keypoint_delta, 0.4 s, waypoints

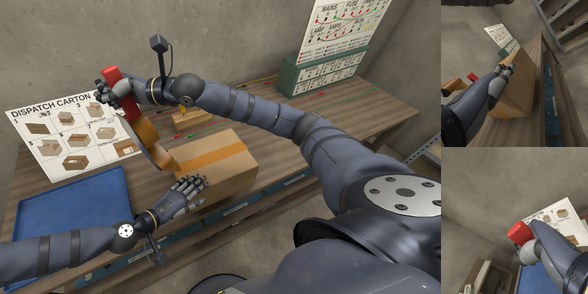R -291 263 361, -85 9 -52, -51 8 85, 0, tips 10 57 101, 19 35 74, 4 35 73, -9 29 72, -15 23 78. L -106 623 257, 27 90 34, -60 43 -68, 31, tips 56 -104 74, 27 -144 93, 4 -155 100, -18 -146 96, -40 -122 86. Base. Head -31 50. Camera 709, 0 77 64, 100 0 0

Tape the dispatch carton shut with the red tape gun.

R459507496556505446547508437t506523475i500501496m501499497r498499494l507499494 L501507503504496500487512481t501500500i499502504m501512511r501506507l500499498 B500500500 E501500
